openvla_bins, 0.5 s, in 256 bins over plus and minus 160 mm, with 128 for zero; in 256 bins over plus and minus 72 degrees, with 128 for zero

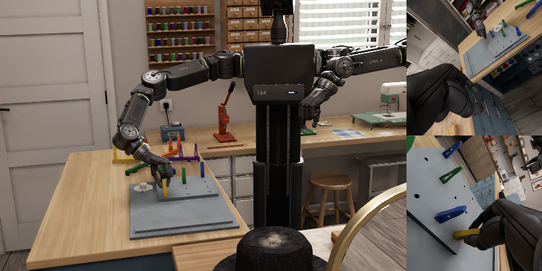R -128 160 1410, 19 98 -5, 98 -19 10, 2, tips 12 28 105, 14 49 106, 5 36 62, -9 34 55, -18 33 50. L 340 -34 1362, 4 97 24, 95 -11 29, 12, tips 13 -22 105, 12 -57 106, 6 -37 62, -9 -33 56, -18 -33 50. Base. Camera 557, -4 -97 -24

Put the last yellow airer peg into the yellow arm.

126 89 121 128 129 128 0 129 134 126 129 123 126 128 128 124 128 128 125 128 128 125 128 128 128 128 128 128 37 128 128 128 128 128 128 128 128 128 128 128 128 128 128 128 128 128 128
